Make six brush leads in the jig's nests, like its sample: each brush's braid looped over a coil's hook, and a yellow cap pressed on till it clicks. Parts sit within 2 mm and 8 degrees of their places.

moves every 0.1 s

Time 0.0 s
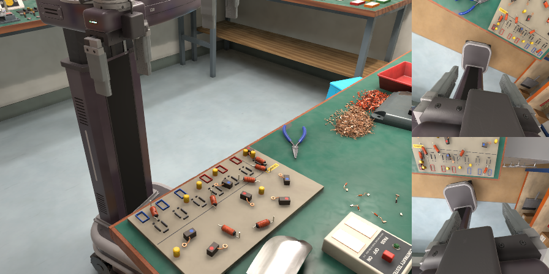C533 R462565394500600500448500415094e450444419 L507555455501600500447500415094e495442495

R500499501500500500460 L500499501
R504499502500500500460 L503499505
R511500503500500500460 L507500512
R523500505500500500464 L513500523
R534500508 L521499533
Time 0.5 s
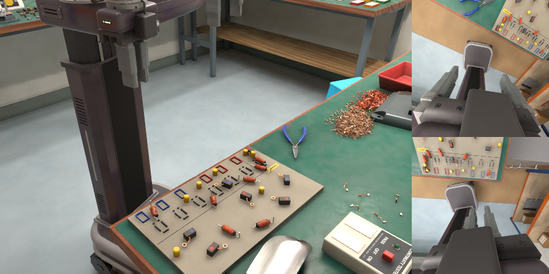C533 R469566395499600500448500415019e453445420 L511555461501600500447500415094e497441498

R541500509 L525499540
R544500509 L527500543
R544500508 L527500543
R545501508 L526499544
R545501508 L526499544
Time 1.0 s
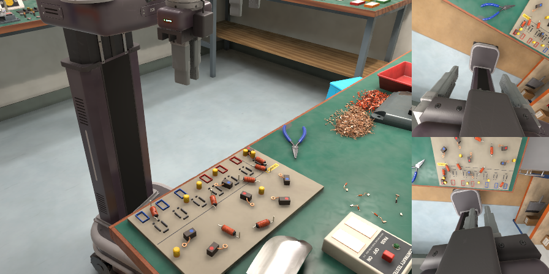C533 R492566400499600500448499415019e466448422 L525555484500600499447499415094e501438510

R545500508 L527499543501500500500e507499521
R543500508500501499500 L526500542
R541500508 L525500540
R534500506 L520499533
R524500504 L513499524
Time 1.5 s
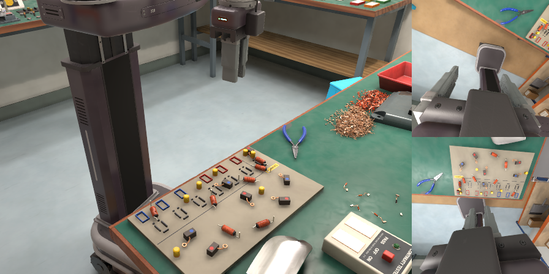C533 R513567404499600500447499415019e477453424 L538555503499600499447499415094e505438519

R513499502 L507499513
R504499501 L502499505
hold
hold
hold
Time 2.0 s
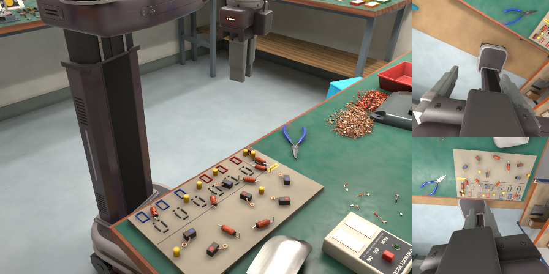C533 R515567404500600500447500415019e479454424 L539555505500600500447500415094e506438520

hold
hold
R498499501 L498499501
hold
L499499501
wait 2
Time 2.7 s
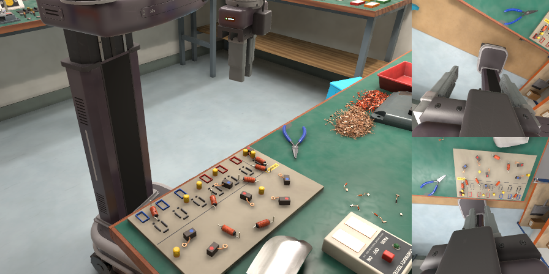C533 R515567404500600500447500415019e479453424 L539555506500600500447500415094e506438520

B501501498
B504504488
B509509471
B515514454
B520517443
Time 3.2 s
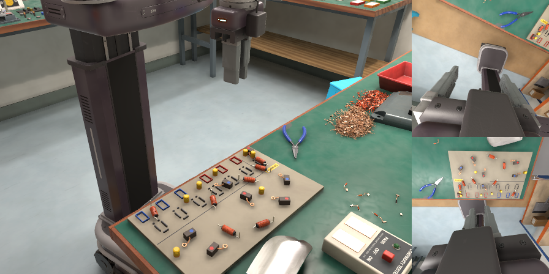C533 R512567400500600500441500419019e478453423 L543554500500600500441500419094e512438517

B521518439
B519517444
R499499500 B515514457
B509508474
hold
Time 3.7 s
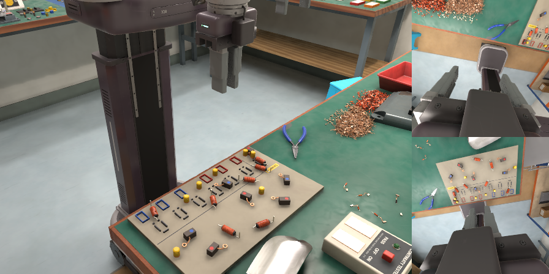C533 R507567392499600500428500431019e476453421 L555555484500600501428500431094e526438507

hold
hold
hold
hold
hold
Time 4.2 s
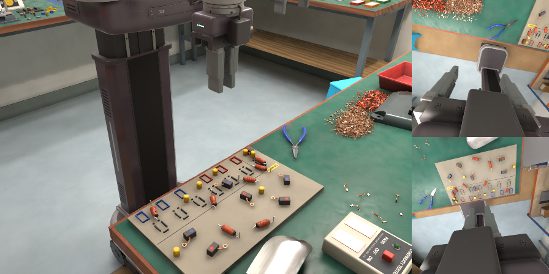C533 R506567392500600500427500431019e476453421 L554555484500600500428500431094e526438506

hold
hold
hold
R499503500e500504500 L499503501e501504500
R500509500e500510500 L500509500e501510499
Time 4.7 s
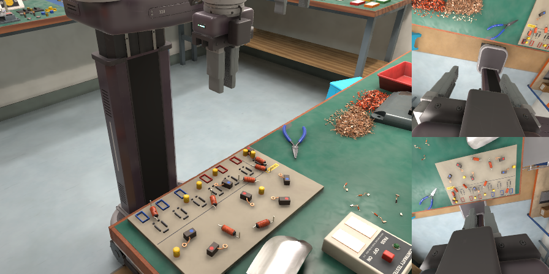C533 R506567392500600500427500431019e476454421 L554555484500600500428500431094e526438506

R500516501e500517500 L500516500e500517500
R500522501e501522499 L499522500e501522499
R499527501e503525497 L499527501e504525497
R499524501e501524498 L499525501e503523498
R499522501e500522500 L499522501e501522499
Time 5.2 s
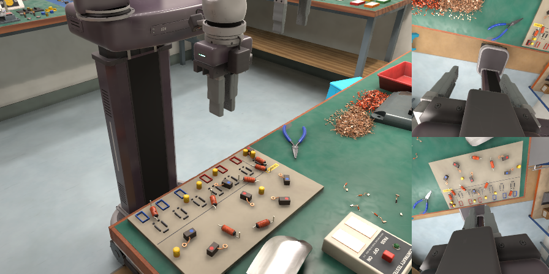C533 R506579392500600500427500431019e477465420 L554567484500600500428500431094e528449505

R499520501e500521500 L499520501e499521501
R499520501e500521500 L499520501e500521500
R499519500e499521500 L500518501e499520501
R499520500e499521500 L499519501e499521501
R499520501e500521500 L499521500e500522500
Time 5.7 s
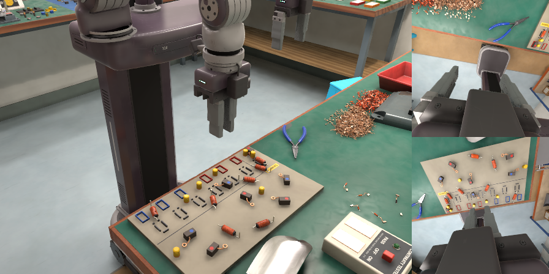C533 R506591392500600500427500431019e477477420 L554578484500600500428500431094e528461505

R499518501e499520501 L499519500e498521501
R499512501e497516503 L499512501e495517504
R499505501 L499504501e496509504
hold
R500499500
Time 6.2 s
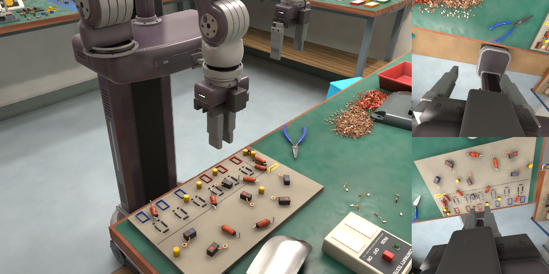C533 R506596392500600500427500431019e476483421 L554584484500600500428500431094e526467507

hold
hold
R507508507
R516517515 L499500501
R527527523
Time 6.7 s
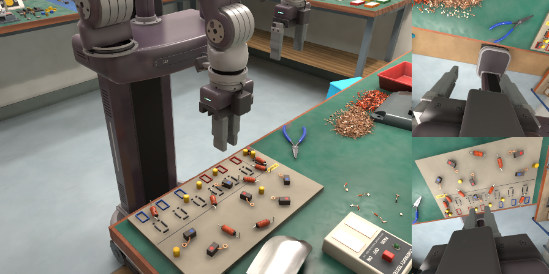C533 R509600395499600500428500431019e479486421 L554584484500600500428500431094e526467506

R534534529
R537537533
R537537533
R530530527
R521521519
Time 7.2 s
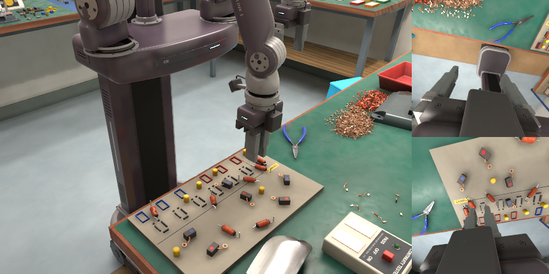C533 R527618410499600500427499431019e497500426 L554584484500600500428500431094e526467506

R511511510
hold
hold
hold
hold
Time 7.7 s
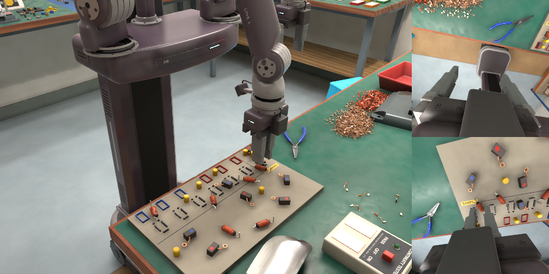C533 R530621413500600500428500431019e500503427 L554584484500600500428500431094e526467506

R499499500500500500481
hold
hold
hold
R499500501
R499504501500500499500
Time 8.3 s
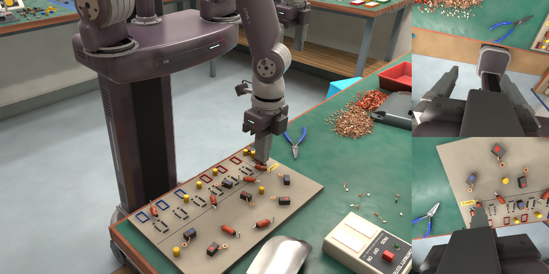C533 R530621413500600500428500431000e500503427 L554584484500600500428500431094e526467506

R499509501
R499510500
R500508500
R500506500
R499504500
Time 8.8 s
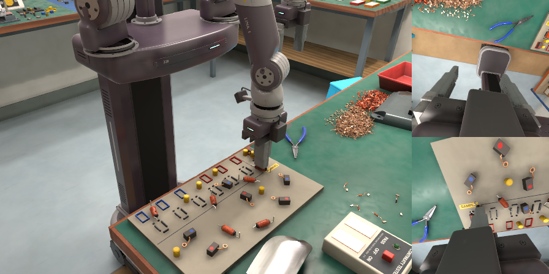C533 R531626413500600500428500431000e501507426 L554584484500600500428500431094e526467506

R498502501
R497502501
R494502502
R490502503
R488502504
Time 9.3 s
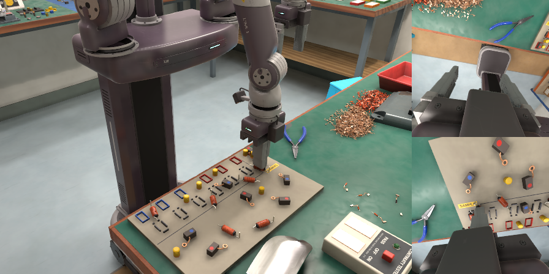C533 R529626413501600500428500431000e501506426 L554584484500600500428500431094e526467506

R489502503
R491502502
R495501501
R496499501
R497497501
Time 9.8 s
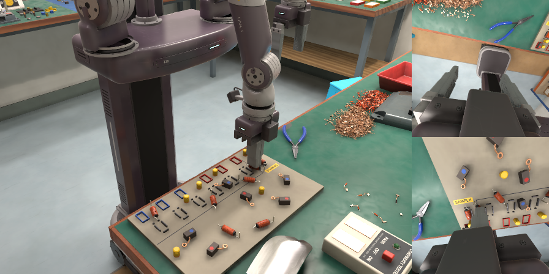C533 R526626414500600500428500431000e500505426 L554584484500600500428500431094e526467506

R498493501
R499490501
R500492501
hold
R499499500
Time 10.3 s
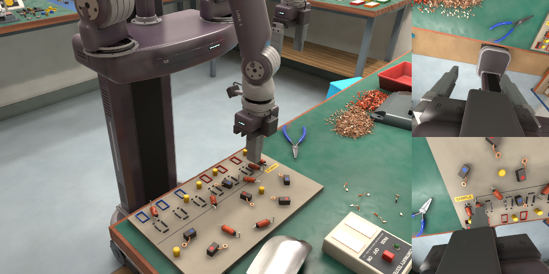C533 R526623415500600500428500431000e499503427 L554584484500600500428500431094e526467506

hold
hold
hold
R496493514
R493488527
R491493533
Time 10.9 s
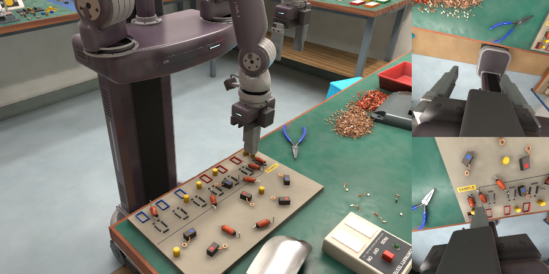C533 R524620421501600500428500431000e498500431 L554584484500600500428500431094e526467506

R491501531
R495503520500500500500
hold
hold
hold
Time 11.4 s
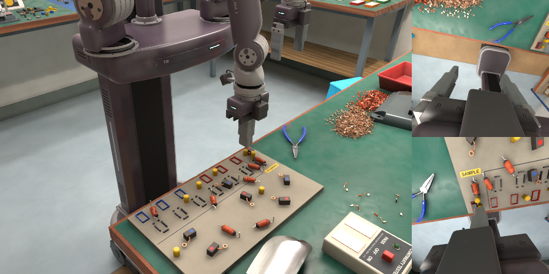C533 R523621428500600500428500431000e499499436 L554584484500600500428500431094e526467506

R499502500
R499505500
R499507500
R500507500
R500506501
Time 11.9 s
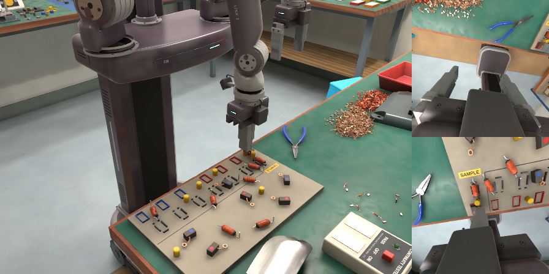C533 R523625428500600500428500431000e500501435 L554584484500600500428500431094e526467506

R499504501
hold
R498501499
R496501497
R494501496
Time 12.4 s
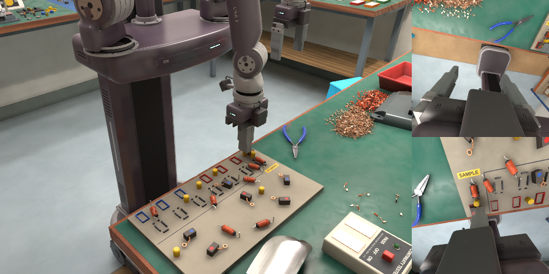C533 R522625428501600500428500431000e500502435 L554584484500600500428500431094e526467506

R494501497
R496500498
R497498499
R498496500
R499494501
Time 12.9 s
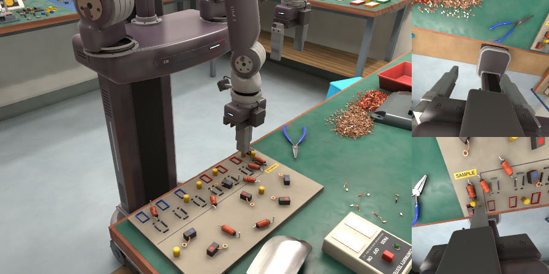C533 R521624427500600500428500431000e499501434 L554584484500600500428500431094e526467506

R499494501
R500495500
hold
hold
hold
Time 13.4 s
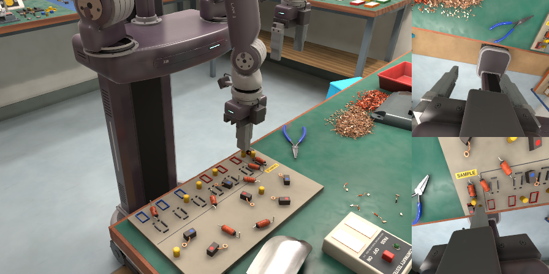C533 R521623427500600500428500431000e499500434 L554584484500600500428500431094e526467506

R494495492500504500519
R489490481500508500500
R484489467500513500500
R479491457500517500500
R475495450500521500500
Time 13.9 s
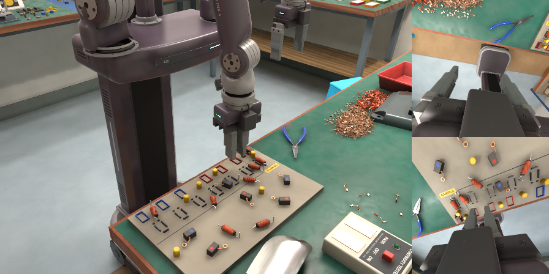C533 R514619411501600500414501448019e493497426 L554584484500600500428500431094e526467506

R474498447500522500500
R474501448499521501500
R476503452499519501500
R481505463499515501500
R487505474499511500500
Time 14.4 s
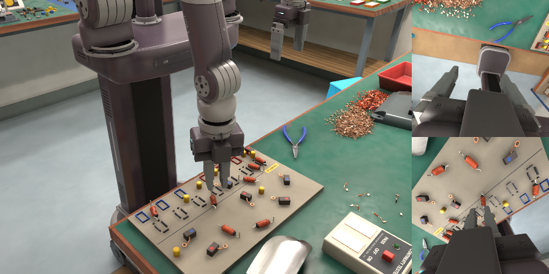C533 R503620387500600501402500479019e483499410 L554584484500600500428500431094e526467506

R493503487499506500500
R498501496
hold
hold
R499507501
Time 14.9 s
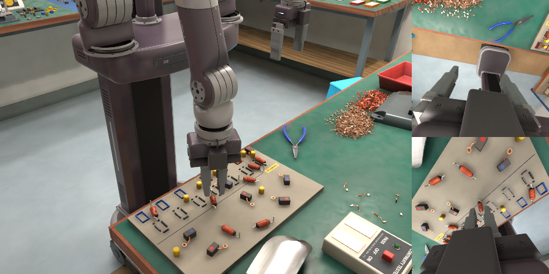C533 R502621385500600500402500482019e482501407 L554584484500600500428500431094e526467506

R499514501
R499515501
R500511500
R500506500
R499503501
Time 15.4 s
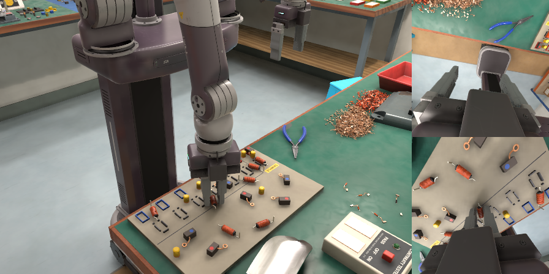C533 R502628385500600500402500482019e484506405 L554584484500600500428500431094e526467506

hold
hold
R500499500
hold
R500499500500500500488
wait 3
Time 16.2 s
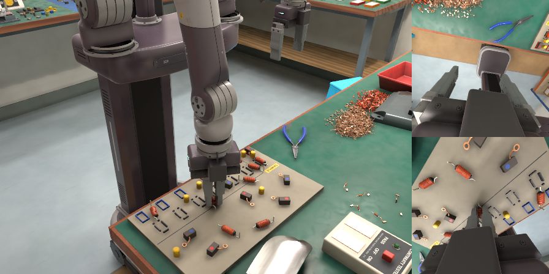C533 R502628385500600500402500482011e484506405 L554584484500600500428500431094e526467506

R499497501
R499489501500500500504
R498480500500499500500
R491481497500492500500
R482488493500483500500
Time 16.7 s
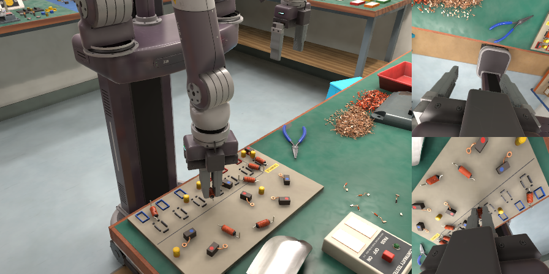C533 R500621384501600500403501474011e481501407 L554584484500600500428500431094e526467506

R473494488500473500500
R467498485500467501500
R470504487499470501500
R476507490499477501500
R487505495500487501500
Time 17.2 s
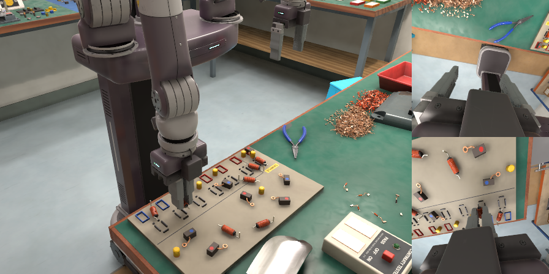C533 R486623377500600500427500432011e472501401 L554584484500600500428500431094e526467506

R495501499
hold
hold
R500504501
R500508501
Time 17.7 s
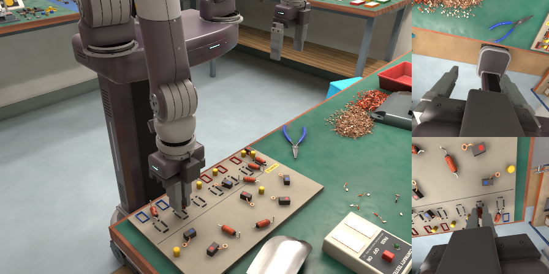C533 R485624377500600500428500431011e472502400 L554584484500600500428500431094e526467506

R500509500499500499500
R500507500
R500505501
R500503501500500500500
R500502501
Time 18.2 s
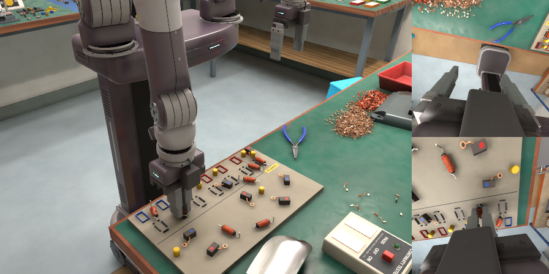C533 R486628377500600500428500431011e472505399 L554584484500600500428500431094e526467506

R499502500
hold
hold
hold
R500499501500500500510
R500499501500500500508
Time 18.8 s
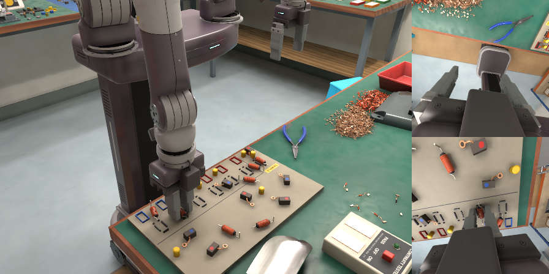C533 R485628377500600500428500431020e472505398 L554584484500600500428500431094e526467506

hold
hold
R499494501
R499483501
R493478501500505500500
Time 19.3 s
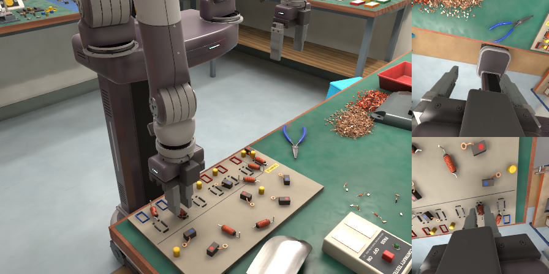C533 R485624377501600499427500431019e472503400 L554584484500600500428500431094e526467506

R481481501500515500500
R471490501500522500500
R468499500500524500500
R475503500500518500500
R488502501500509500500
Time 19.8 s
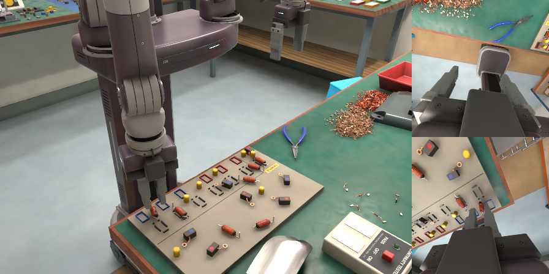C533 R472621376501600499409501460019e463498399 L554584484500600500428500431094e526467506

hold
hold
hold
R499507500
R499514500
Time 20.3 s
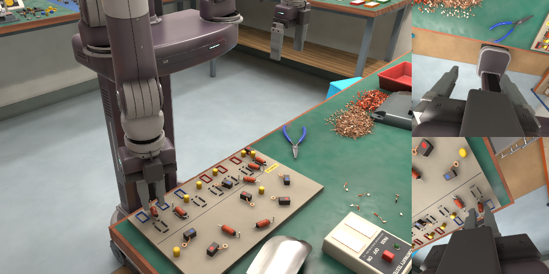C533 R472623377501600500408500460019e463499399 L554584484500600500428500431094e526467506

R500515500
R500511501
R500506501
R500502501
R500500501
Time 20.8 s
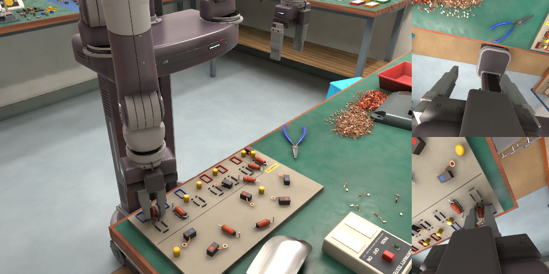C533 R472628376501600499408500460019e464504396 L554584484500600500428500431094e526467506

hold
hold
R499499501500500500488
hold
hold
hold
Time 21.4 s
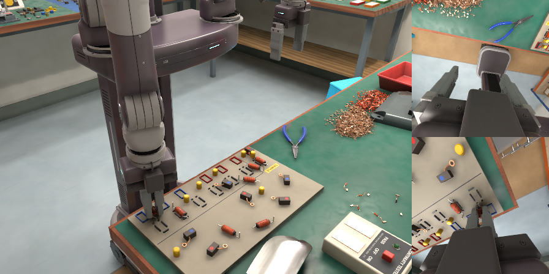C533 R472628377501600500408500460011e464504396 L554584484500600500428500431094e526467506

R500494500
R500483500
R502479496500495500500
R506484489500485500500
R509494483500478501500
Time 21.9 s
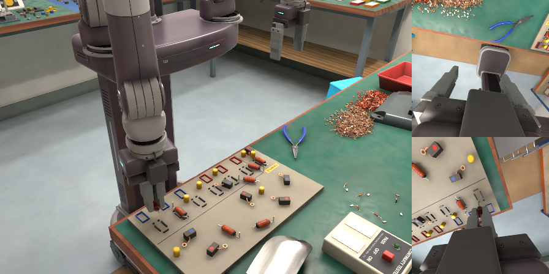C533 R474621373501600500415500448011e463499398 L554584484500600500428500431094e526467506

R510503480500476501500
R507505484500481500500
R503502493
R500499499499498499500
hold
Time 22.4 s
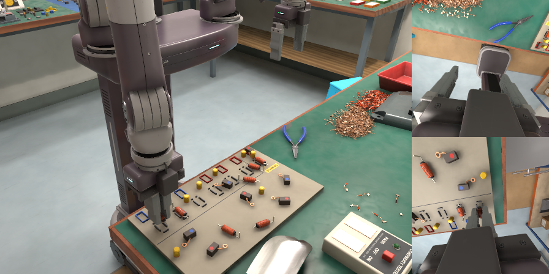C533 R476623368501600500428500431011e464502396 L554584484500600500428500431094e526467506

hold
hold
R500504501
R500508501
R500509501
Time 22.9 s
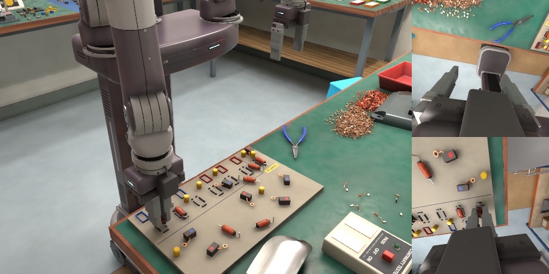C533 R476625368500600500428500431011e465504395 L554584484500600500428500431094e526467506

R500507501
R500505501
R500503501
R499502501
R499502501
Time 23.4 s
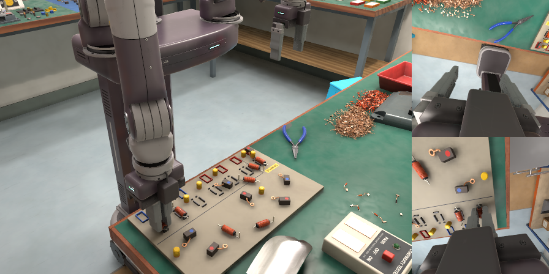C533 R476628368501600500428500431011e465506394 L554584484500600500428500431094e526467506

hold
hold
R500499501500500500510
R500499501500500500508
hold
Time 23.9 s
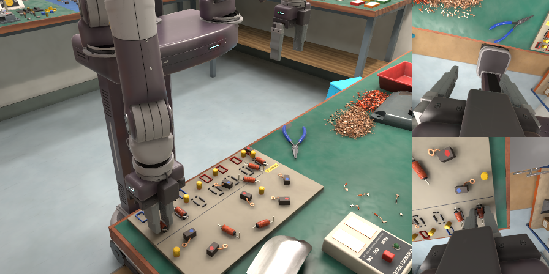C533 R476628368500600500428500431019e465507394 L554584484500600500428500431094e526467506

hold
R500498501
R500489501
R501479502
R507479507500499500500
R516486514500497500500
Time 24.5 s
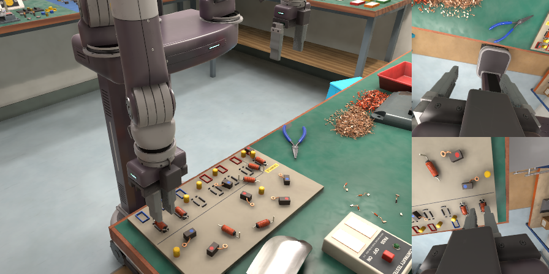C533 R479621370501600499429500430019e465501397 L554584484500600500428500431094e526467506

R528491522500495501500
R537492529500493500500
R543495534500492500500
R546498537501491500500
R545501536501491500500
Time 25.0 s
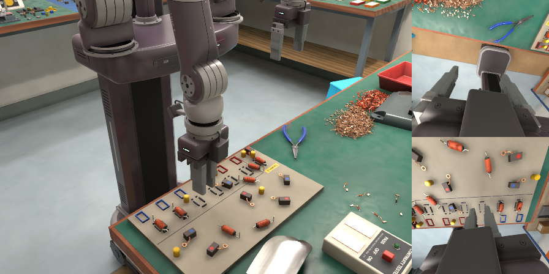C533 R500619386499600499439499421019e479498408 L554584484500600500428500431094e526467506

R541504533501492499500
R532506526500494499500
R522505518500496499500
R511503510
R503501504
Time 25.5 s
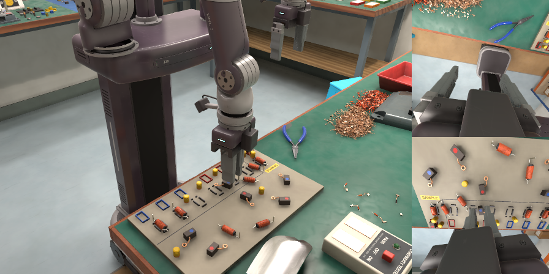C533 R512621397500600499446499416019e489501416 L554584484500600500428500431094e526467506

hold
hold
R500506500
R500513500
R500514500
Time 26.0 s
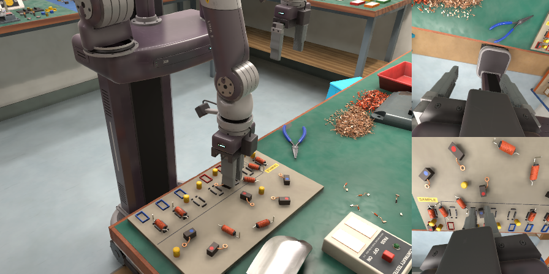C533 R512625397500600499445499416019e490503415 L554584484500600500428500431094e526467506

R500511500500500499500
R499506500
R499503501
hold
hold
hold
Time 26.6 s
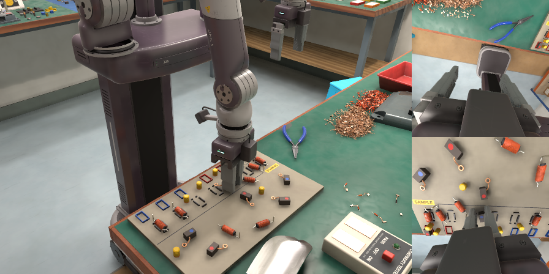C533 R513628397501600500445500416019e491506414 L554584484500600500428500431094e526467506

R499499500500500500481
hold
hold
hold
R500494500
